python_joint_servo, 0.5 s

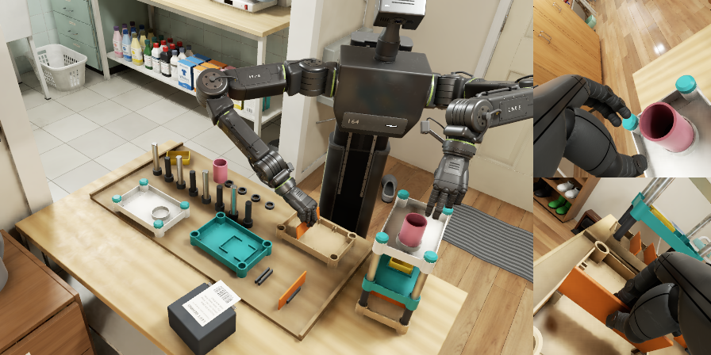R joints 89 72 -120 124 93 -16 -23, 404 -165 904, 7 23 -97, 47 85 24, 0, tips 13 32 104, 20 42 106, 5 42 105, -9 35 47, -18 35 43. L joints 119 30 -104 86 90 -65 44, 606 84 1181, 0 0 -100, -97 26 0, 40, tips 13 -13 104, 20 -65 105, 5 -66 106, -9 -34 56, -18 -33 50. Torso joints 741. Base. Camera 1388 -206 1796, -79 -7 -61, -13 99 6
right.servo_j([1.554, 1.258, -2.095, 2.169, 1.621, -0.272, -0.397])
right.gripper.move(0.000)
right.move_thumb(0.013, 0.032, 0.104)
right.move_index(0.020, 0.042, 0.106)
right.move_middle(0.005, 0.042, 0.105)
right.move_ring(-0.009, 0.035, 0.047)
right.move_little(-0.018, 0.035, 0.043)
left.servo_j([2.074, 0.524, -1.810, 1.500, 1.564, -1.130, 0.764])
left.gripper.move(0.040)
left.move_thumb(0.013, -0.013, 0.104)
left.move_index(0.020, -0.065, 0.105)
left.move_middle(0.005, -0.066, 0.106)
left.move_ring(-0.009, -0.034, 0.056)
left.move_little(-0.018, -0.033, 0.050)
torso.move(0.741)
base.move(0.000, 0.000, 0.000)

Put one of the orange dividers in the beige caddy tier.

right.servo_j([1.593, 1.197, -2.102, 2.164, 1.449, -0.387, -0.165])
right.move_thumb(0.020, 0.071, 0.077)
right.move_index(0.013, 0.019, 0.093)
right.move_middle(0.003, 0.023, 0.091)
right.move_ring(-0.008, 0.035, 0.047)
right.move_little(-0.018, 0.034, 0.043)
left.move_index(0.020, -0.066, 0.105)
left.move_middle(0.005, -0.065, 0.106)
left.move_ring(-0.009, -0.034, 0.055)
